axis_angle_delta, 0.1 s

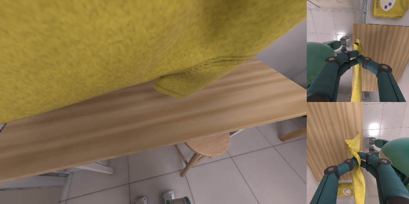R 295 -184 395, -1 0 -100, -100 1 1, 0, tips 0 -6 143, 12 7 145, -12 8 145. L 296 225 394, 0 0 -100, 100 0 0, 0, tips 0 6 142, 12 -6 144, -12 -6 144. Base. Head -12 52. Camera 182 -16 249, 60 -13 -79, -21 -98 0

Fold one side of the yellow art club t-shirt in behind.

right position: -1.4 -0.2 -0.7; rotation: -0.19 0.26 -0.95 0.1; thumb: 0.0 1.8 -1.0; index: 0.0 -1.4 -0.7; middle: 0.0 -1.7 -0.8
left position: -1.4 -0.1 -0.7; rotation: -0.75 0.65 0.14 0.1; thumb: 0.0 -1.6 -1.0; index: 0.0 1.3 -0.7; middle: 0.0 1.4 -0.7
base: 0.0 0.0 0.0
